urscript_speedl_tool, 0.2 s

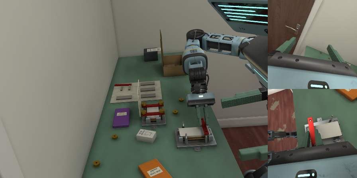R 226 609 891, -2 75 -66, -100 0 4, 17. L 157 276 384, -98 18 9, 4 -27 96, 110. Base. Camera 1506, -5 43 90, 99 11 0

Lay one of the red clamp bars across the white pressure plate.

speedl(in_tool([-0.032, -0.002, 0.040, 0.00, 0.00, 0.00]), a=5) # right
rq_move(227) # right
speedl(in_tool([0.000, 0.000, 0.000, 0.00, 0.00, 0.00]), a=5) # left
rq_move(0) # left
set_base([0.000, 0.000, 0.00])
